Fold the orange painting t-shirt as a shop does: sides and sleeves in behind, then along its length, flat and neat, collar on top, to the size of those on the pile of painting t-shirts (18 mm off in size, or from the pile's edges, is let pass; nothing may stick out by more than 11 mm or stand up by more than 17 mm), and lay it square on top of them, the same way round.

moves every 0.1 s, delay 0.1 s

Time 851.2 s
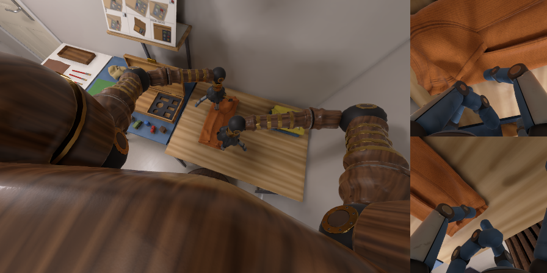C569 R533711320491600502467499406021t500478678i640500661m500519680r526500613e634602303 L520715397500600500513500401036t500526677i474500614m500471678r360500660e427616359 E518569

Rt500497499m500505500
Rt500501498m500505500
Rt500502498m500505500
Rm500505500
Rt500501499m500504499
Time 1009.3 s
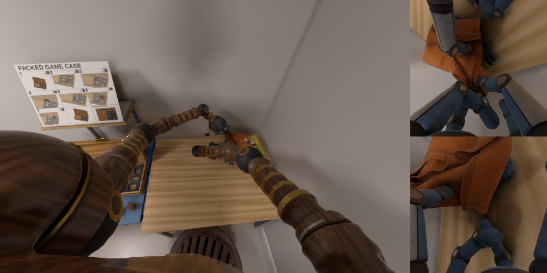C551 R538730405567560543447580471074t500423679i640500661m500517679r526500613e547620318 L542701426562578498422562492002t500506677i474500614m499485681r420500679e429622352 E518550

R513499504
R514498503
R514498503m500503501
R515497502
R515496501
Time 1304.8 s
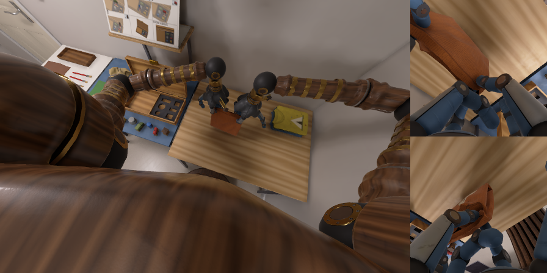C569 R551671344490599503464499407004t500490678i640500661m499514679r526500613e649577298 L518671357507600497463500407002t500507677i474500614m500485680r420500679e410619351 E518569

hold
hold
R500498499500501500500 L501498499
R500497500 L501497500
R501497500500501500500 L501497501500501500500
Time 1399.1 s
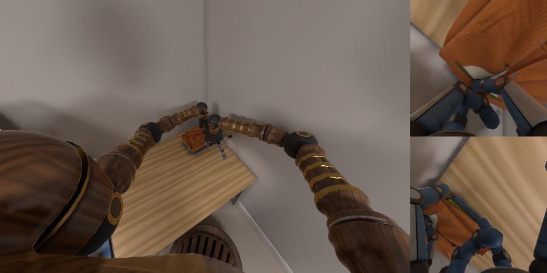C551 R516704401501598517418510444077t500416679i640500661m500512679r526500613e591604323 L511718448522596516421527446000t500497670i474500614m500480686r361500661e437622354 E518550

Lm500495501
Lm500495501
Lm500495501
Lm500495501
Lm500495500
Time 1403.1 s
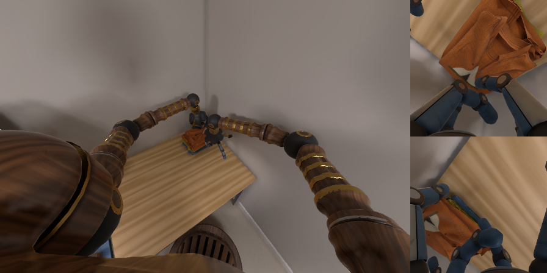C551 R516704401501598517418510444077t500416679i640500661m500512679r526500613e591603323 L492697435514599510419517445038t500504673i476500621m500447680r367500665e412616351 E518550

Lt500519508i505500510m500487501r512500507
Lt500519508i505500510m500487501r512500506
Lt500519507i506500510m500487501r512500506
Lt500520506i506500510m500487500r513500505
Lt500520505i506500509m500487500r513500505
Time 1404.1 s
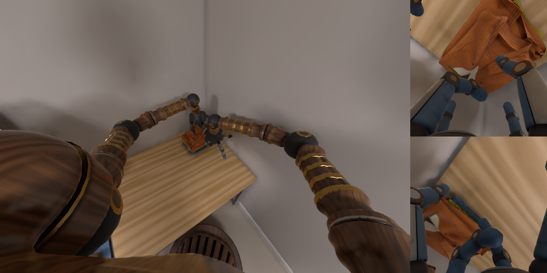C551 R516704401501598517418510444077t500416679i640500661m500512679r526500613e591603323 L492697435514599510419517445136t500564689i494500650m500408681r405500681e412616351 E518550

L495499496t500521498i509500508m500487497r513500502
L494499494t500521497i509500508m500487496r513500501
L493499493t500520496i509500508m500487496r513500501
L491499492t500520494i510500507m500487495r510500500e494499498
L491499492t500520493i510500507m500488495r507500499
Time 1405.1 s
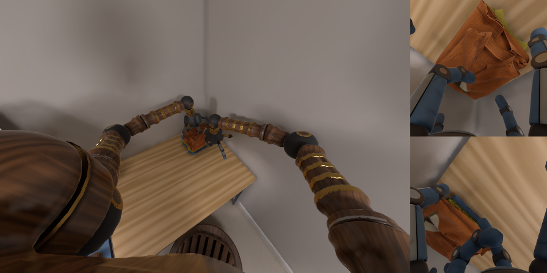C551 R516704401501598517418510444077t500416679i640500661m500512679r526500613e591603323 L483697429514598510419517445196t500627672i523500673m500370666r433500682e403618345 E518550

L491500492t500512491i509500503r504500498
L492499492t500509493i509500502m500496498
L492499493t500508493i509500502r503500498
L493499494t500506494i509500502m500499499r503500499
L494499495t500503496i509500502r502500499
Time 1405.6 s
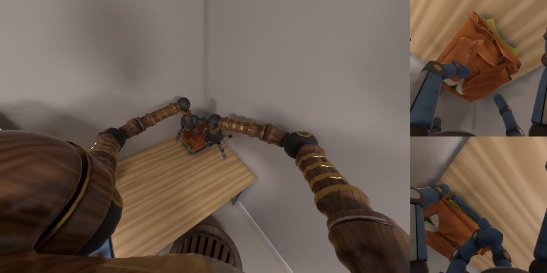C551 R516704401501598517418510444077t500416679i640500661m500512679r526500613e591604323 L478697425514598510419517445196t500643660i537500677m500362662r439500679e398619342 E518550

Lt500500499i509500501
Lt500497502i508500501
Lt500496503i508500501
L501499498t500498501i509500500
Lt500500499i509500500r492500500
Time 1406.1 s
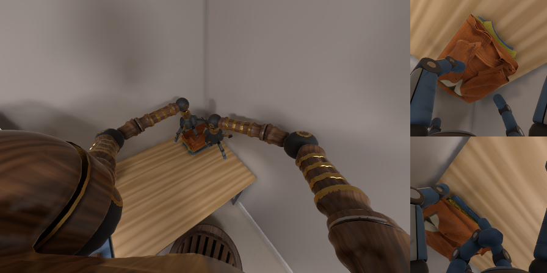C551 R516704401501598517418510444077t500416679i640500661m500512679r526500613e591604323 L477697425514599510419517445196t500642660i549500679m500361661r440500679e396620341 E518550

Lt500501499i509500500
Lt500498501i510500501r494500500
Lt500497502i510500500
Li508500500
Lt500499500
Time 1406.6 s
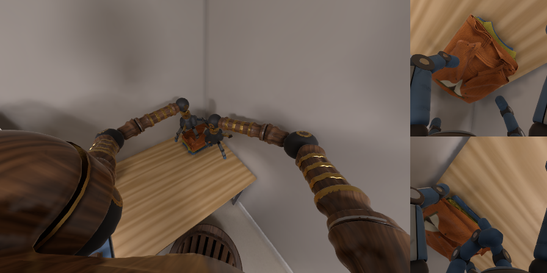C551 R516704401501598517418510444077t500416679i640500661m500512679r526500613e591604323 L477697424514599510419517445196t500639661i564500679m500361661r433500679e396620340 E518550

hold
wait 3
L501500499
L501502499
L500504499500499500500
L500505499e504500503
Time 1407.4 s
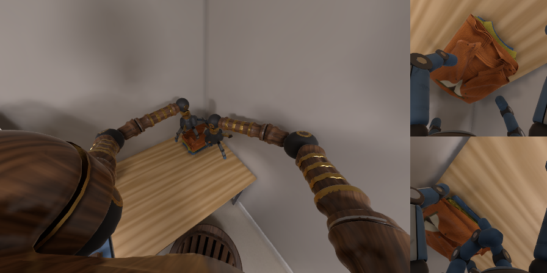C551 R516704401501598517418510444077t500416679i640500661m500512679r526500613e591604323 L477698425514599510419517445196t500639660i567500679m500361661r433500679e397620340 E518550

L500506499
L500506499
L501507499
L501508499
L501508499500499500500
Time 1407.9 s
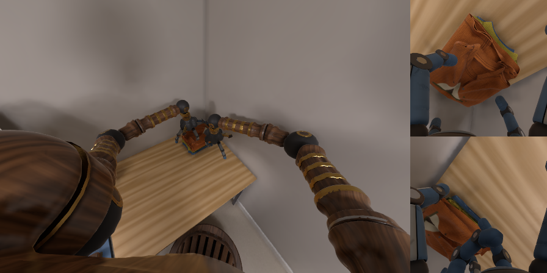C551 R516704401501598517418510444077t500416679i640500661m500512679r526500613e591603323 L477702425514599510419517444196t500639660i567500679m500361661r433500679e397621340 E518550

L500508499
L500508499
L500508499
L501508499501499500500
L501508499
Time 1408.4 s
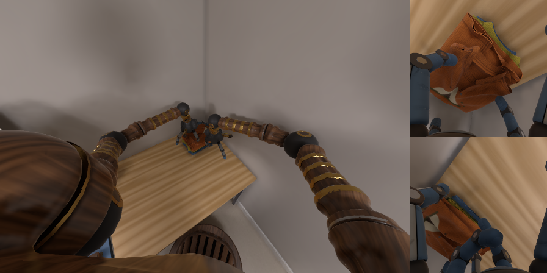C551 R516704401501598517418510444077t500416679i640500661m500512679r526500613e591603323 L477707425514599510420517443196t500639660i567500679m500361661r433500679e399623340 E518550

L500508499
L500508499
L501507499
L501506499500499500500e506500504
L501506499
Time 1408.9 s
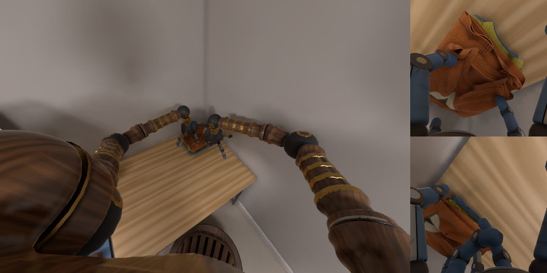C551 R516704401501598517418510444077t500416679i640500661m500512679r526500613e591603323 L477712425514598511420517442196t500639660i567500679m500361661r433500679e400626339 E518550

L501505499
L501505498
L500503498
L500501499
hold
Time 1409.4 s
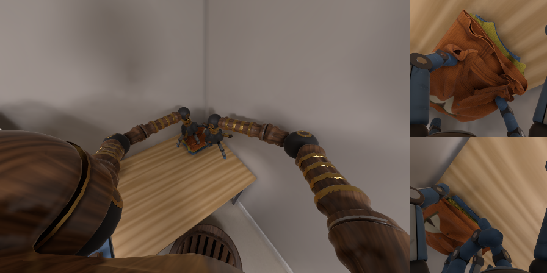C551 R516704401501598517418510444077t500416679i640500661m500512679r526500613e591603323 L477715425514598511421517442196t500639660i567500679m500361661r433500679e401626339 E518550

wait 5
L501500499
hold
hold
hold
hold
L500500498
L500501498
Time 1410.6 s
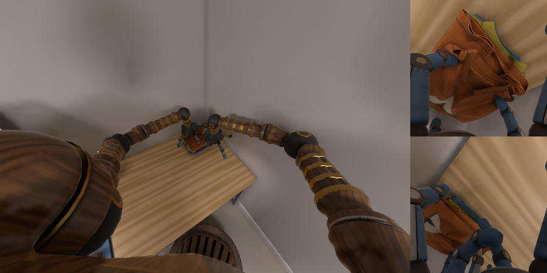C551 R516704402501598517418510444077t500416679i640500661m500512679r526500613e591603323 L477715426514598511421517442196t500639660i567500679m500361661r433500679e401626339 E518550

L500501498
L500501498
hold
L500500498
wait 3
L500500498501500501500
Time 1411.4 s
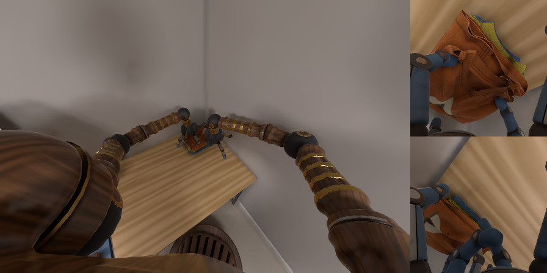C551 R516704402501598517418510444077t500416679i640500661m500512679r526500613e591603323 L477716425514598511421517442196t500639660i567499679m500361661r433499679e401627339 E518550

hold
L500500497501499501500
L500500497502499501500
hold
hold
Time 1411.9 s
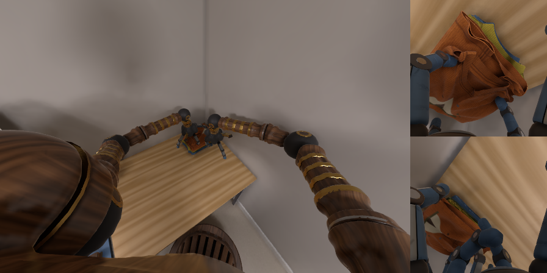C551 R516704402501598517418510444077t500416679i640500661m500512679r526500613e591603323 L477716425513598513421518442196t500639660i566499679m500361661r433499679e400627338 E518550

L500501499500500501500
hold
hold
hold
Li512502500r492501500
hold
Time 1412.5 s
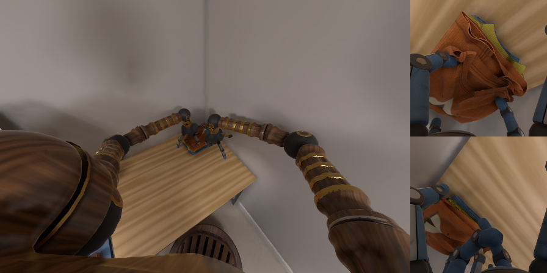C551 R516704402501598517418510444077t500416679i640500661m500512679r526500613e591603324 L477716425512598512421517442196t500639660i566498679m500361661r433499679e401627338 E518550

hold
Lr497500500
Li506501501
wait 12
L500500498
L499500497
L499500496
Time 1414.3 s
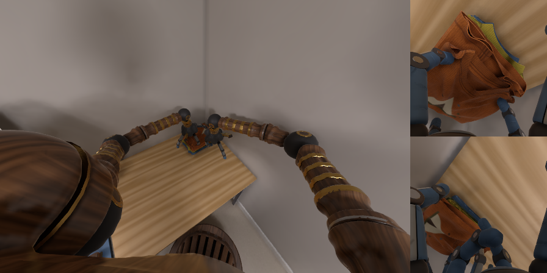C551 R516704402501598517418510444077t500416679i640500661m500512679r526500613e591603324 L477716425512598512421517441196t500639660i573499679m500361661r426500679e401627338 E518550

L498500496
L498500496
L497500495
L497500495500501500500
L497500495
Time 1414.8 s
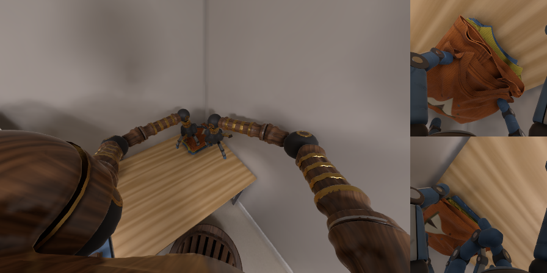C551 R516704402501598517418510444077t500416679i640500661m500512679r526500613e591603323 L475716424512598513421517441196t500639660i575498679m500361661r426499679e399627337 E518550

L497500495
L497500495500501501500
L497500496
L497500496
L498500496
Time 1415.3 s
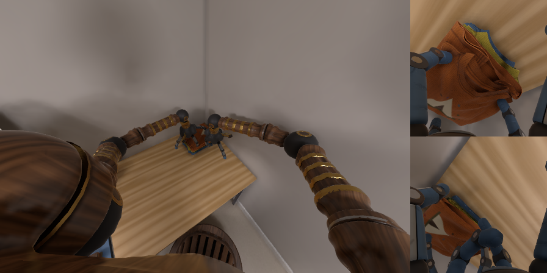C551 R516704402501598517418510444077t500416679i640500661m500512679r526500613e591603323 L474716422513598512420517442196t500639660i576497679m500361661r426499679e397628335 E518550

L498500496
hold
hold
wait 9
L499500498
L498500497
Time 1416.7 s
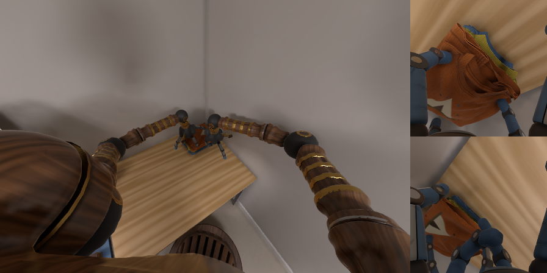C551 R516704402501598517418510444077t500416679i640500661m500512679r526500613e591603323 L473716421513598512420517442196t500639660i576497679m500361661r426499679e397628335 E518550

L497500496
L497500496500501500500
L497500496
L496500496501501501500
L496500496
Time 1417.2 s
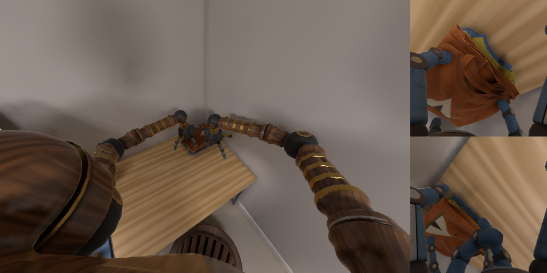C551 R516704402501598517418510444077t500416679i640500661m500512679r526500613e591603323 L472716420513598512420518443196t500639660i576497679m500361661r426499679e395628334 E518550

L497499496
L497500496500501500500
L497500496
L496500496500501501500e500496502
L496500496
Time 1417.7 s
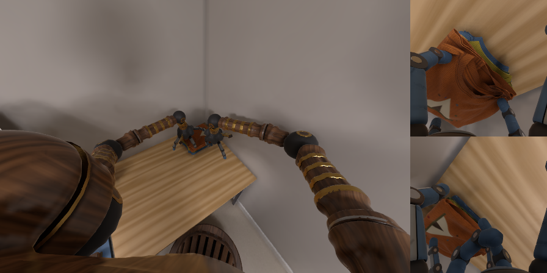C551 R516704402501598517418510444077t500416679i640500661m500512679r526500613e591603323 L470716419513598512419518444196t500639660i577497679m500361661r426499679e394629332 E518550

L497499496
L498499496
L498500497500501500500
L499500497
L499499498
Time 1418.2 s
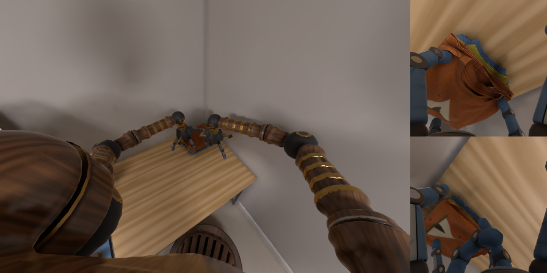C551 R516704402501598517418510444077t500416679i640500661m500512679r526500613e591604323 L468717418513598511419517444196t500639660i577498679m500361661r426499679e392628331 E518550

hold
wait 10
L499498497
L498497496
L497495497
L497494497
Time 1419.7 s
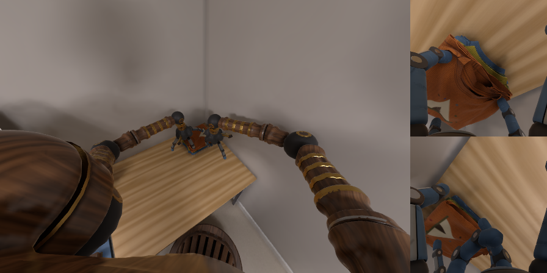C551 R516704402501598517418510444077t500416679i640500661m500512679r526500613e591604323 L468716417513598511419517445196t500639660i577498679m500361661r426499679e391628330 E518550

L498492497
L499491498
L500490498
L500490498
L500489499499500500500
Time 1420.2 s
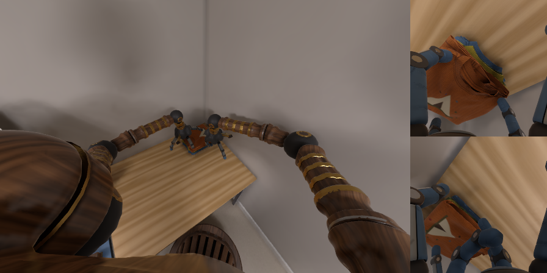C551 R516704402501598517418510444077t500416679i640500661m500512679r526500613e591604323 L467712416513598511419517445196t500639660i577500679m500361661r426500679e389627330 E518550

L501489499
L502490499
L502490499
L501490499
L501490499500500499500
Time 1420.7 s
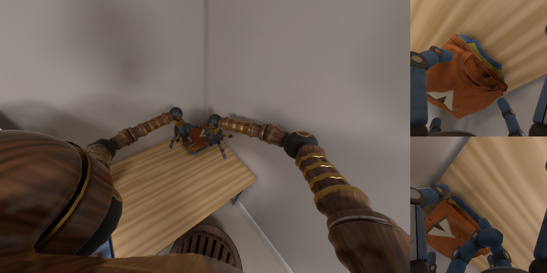C551 R516704402501598517418510444077t500416679i640500661m500512679r526500613e591604323 L467707416513599511419517444196t500639660i577500679m500361661r426500679e388625331 E518550

L501491500
L502492500e502494507
L502493499
L502494499
hold
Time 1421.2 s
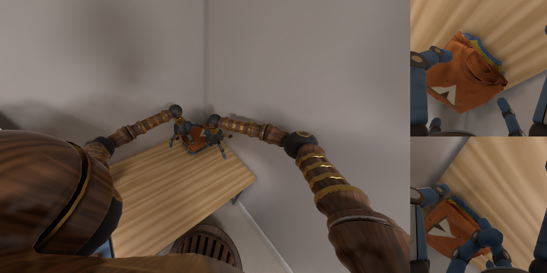C551 R516704402501598517418510444077t500416679i640500661m500512679r526500613e591604323 L467703417514598510419518444196t500639660i577500679m500361661r426500679e387623332 E518550

L501498499
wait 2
Rt500497501m500505500r496500510
Rt500492500
Rt500492500m500510504r496500510
Rt500492500m500512505r496500510
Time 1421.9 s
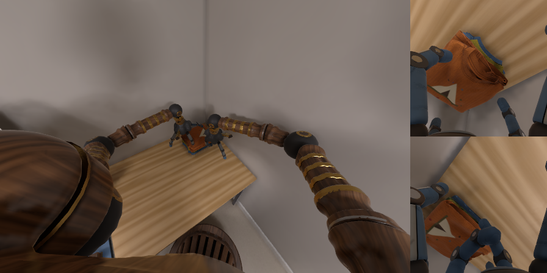C551 R516704402501598517418510444083t500412680i640500661m500515678r523500620e591604323 L467702417514598510419518444196t500639660i577500679m500361661r426500679e387623332 E518550

Rt500494500m500512505r495500510
Rt500494500m500513505r495500510
Rt500494500m500513504r494500510
Rt500494499m500513503r494500510
Rt500493499m500513503r494500509
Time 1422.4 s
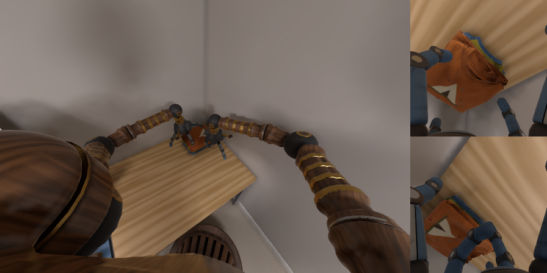C551 R516704402501598517418510444113t500401679i640500661m500533686r517500635e591604323 L467702417514598510419518444196t500639660i577500679m500361661r426500679e387623332 E518550

Rt500493499m500513503r493500509
Rm500514502r493500509
Rt500494499m500514502r492500509
Rt500494499m500513501r492500509
Rt500494498m500512500r492500508
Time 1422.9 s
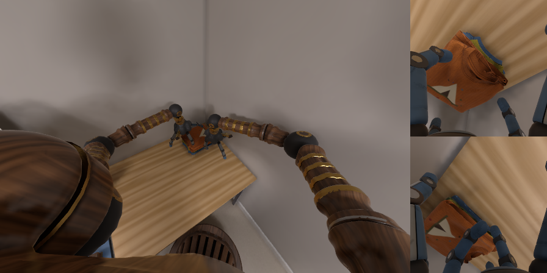C551 R516704402501598517418510444143t500391678i640500661m500553690r507500649e591604323 L467702417514598510419518444196t500639660i577500679m500361661r426500679e387623332 E518550

Rt500493498m500509500r491500508
Rt500493497m500509499r491500508
Rt500494498m500509499r491500508
Rt500494498m500509499r490500507
Rt500495498m500510499r490500507
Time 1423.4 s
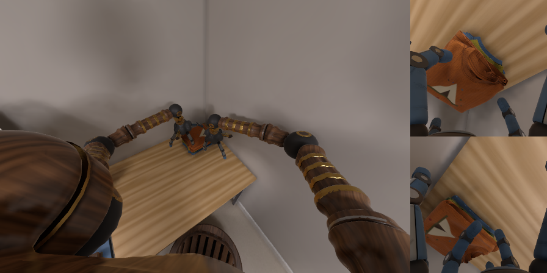C551 R516704402501598517418510444169t500380675i640500661m500569690r493500662e591604323 L467702417514598510419518444196t500639660i577500679m500361661r426500679e387623332 E518550

Rm500510499r490500507
Rm500509498r489500506
Rt500501500m500509498r489500506
Rm500509498r489500505
Rt500502501m500510498r489500505
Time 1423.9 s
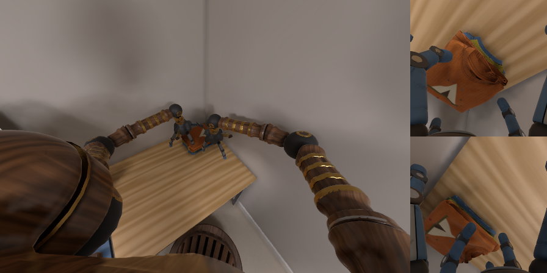C551 R516704402501598517418510444188t500375673i640500661m500583688r478500672e591604323 L467702417514598510419518444196t500639660i577500679m500361661r426500679e387623332 E518550

Rm500510498r488500505
Rm500509498r488500504
Rt500501500m500508497r488500504
Rt500501500m500506497r488500503
Rt500502500m500507497r488500503
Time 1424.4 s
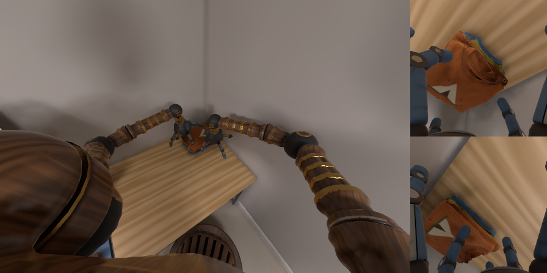C551 R516704402501598517418510444196t500378674i640500661m500596685r460500679e591604323 L467702417514598510419518444196t500639660i577500679m500361661r426500679e387623332 E518550

Rt500502501m500509497r487500503
Rm500510496r487500502
Rt500501501m500509496r487500502
Rm500508496r487500501
Rt500501500m500509496r487500501
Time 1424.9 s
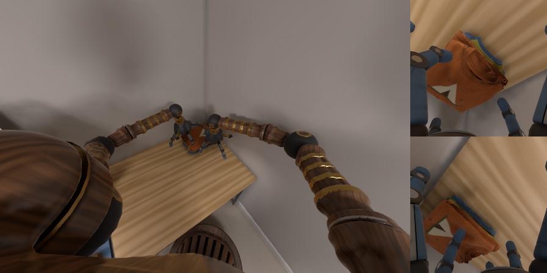C551 R516704402501598517418510444196t500380675i640500661m500609679r441500683e591604323 L467702417514598510419518444196t500639660i577500679m500361661r426500679e387623332 E518550

Rt500501500r487500500
Rt500502500m500504498r487500500
Rr487500499
Rr487500499 Li488500500r511500500
Rr487500498 Li492500501r505500502
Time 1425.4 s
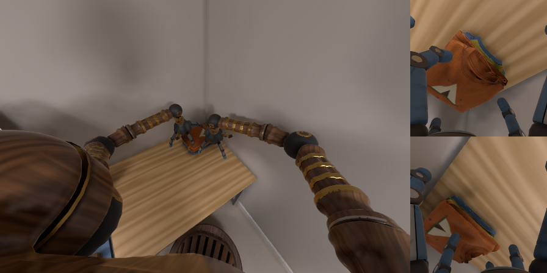C551 R516704402501598517418510444196t500382675i640500661m500617675r422500684e591604323 L467702417514598510419518444196t500639660i577500679m500361661r426500679e387623332 E518550

Rr487500498 Li495500502r505500502
Rr487500497 Li495500502r505500502
Rr487500497 Li495500502r505500502
Rr487500496 Li495500502r505500502
Rr488500496 Li495500502r505500502
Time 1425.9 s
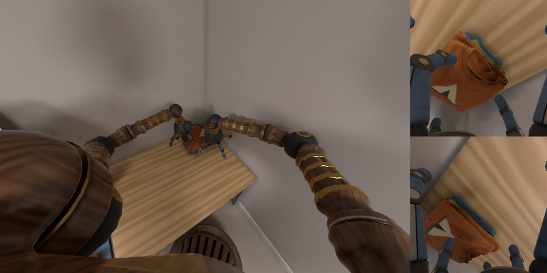C551 R516704402501598517418510444196t500382675i640500661m500617675r402500681e591604323 L467702417514598510419518444196t500639660i567500681m500361661r435500681e387623332 E518550

Rr490500497 Li495500502r505500502
Li495500502r505500502
Rr495500499 Li495500502r505500502
Rr496500499 Li493500501r507500501
Rr496500499 Li492500500r508500500
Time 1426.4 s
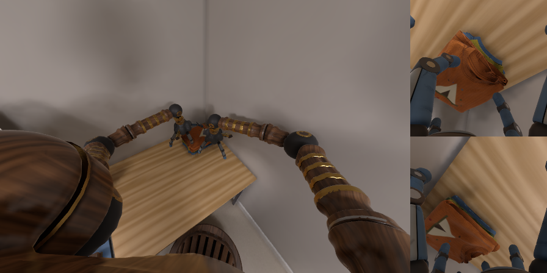C551 R516704402501598517418510444196t500382675i640500661m500617675r388500677e591604323 L467702417514598510419518444196t500639660i560500685m500361661r441500685e387623332 E518550

Rr496500499 Li491500500r509500500
Li491500500r509500499
L501500499i491500499r509500499
L502502500i490500499r509500499
L502504500i490500499r509500499
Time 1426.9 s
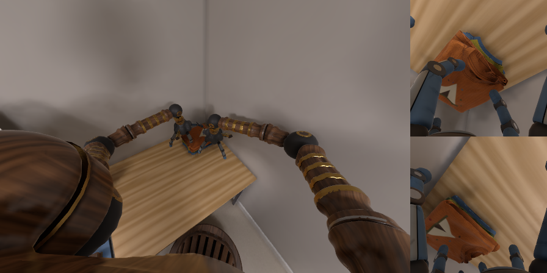C551 R516704402501598517418510444196t500382675i640500661m500617675r382500675e591604323 L467702417514598510419518444196t500639660i548500685m500361661r454500684e388623332 E518550

Rt500501500 L502505501i491500499r509500499
L502505501i491500498r509500498
L502505501i490500498r509500498
L502506500i491500498r509500498
L502507500i491500498r509500498
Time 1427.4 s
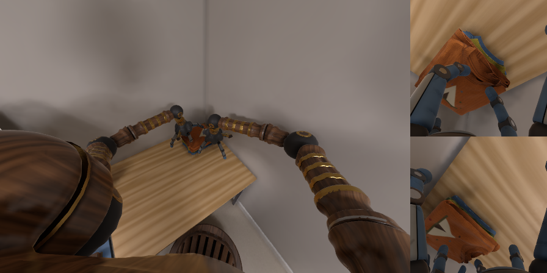C551 R516704402501598517418510444196t500383675i640500661m500617675r382500675e591604323 L468706418514598510419518445196t500639660i534500683m500361661r467500682e389624332 E518550

L502507501i491500498r509500498
L502507501i492500498r508500498
L502507500
L502507499
L501507499
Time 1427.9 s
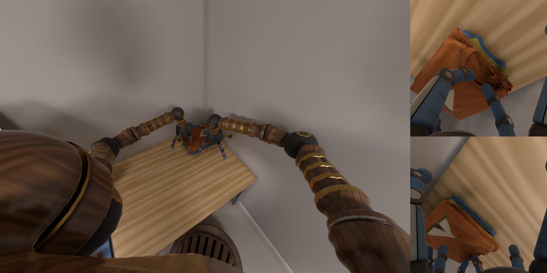C551 R516704401501598517418510444196t500383675i640500661m500617675r382500675e591604323 L469710419514598510419518444196t500639660i521500680m500361661r479500679e392626333 E518550

L501507499
L501507499
L501506499
L500505499
L500505499
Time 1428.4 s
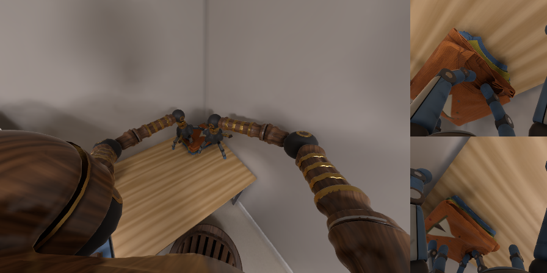C551 R516704402501598517418510444196t500383675i640500661m500617675r382500675e591604323 L469715419514598510419518444196t500639660i520500679m500361661r480500679e393628332 E518550

L501504499
L501503499
hold
hold
L501500498
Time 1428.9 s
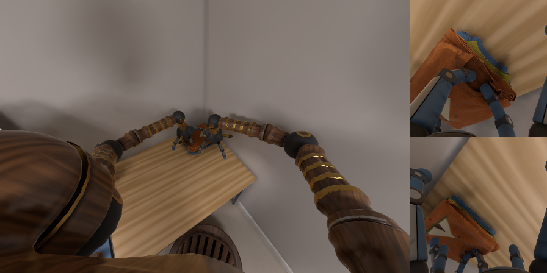C551 R516704402501598517418510444196t500383675i640500661m500617675r382500675e591604324 L469717419514598510419518445196t500639660i520500679m500361661r481500679e394629332 E518550

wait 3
L500500498
L499500498
L498499497e501497504
L498499497i500501500
L498500497
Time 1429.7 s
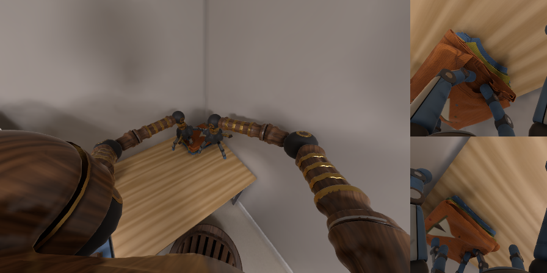C551 R516704402501598517418510444196t500383675i640500661m500617675r382500675e591604323 L469717419514598511419518444196t500639660i520499679m500361661r481499679e393628332 E518550

L498500497
L497499496
L497499496
L498499497
L497500497
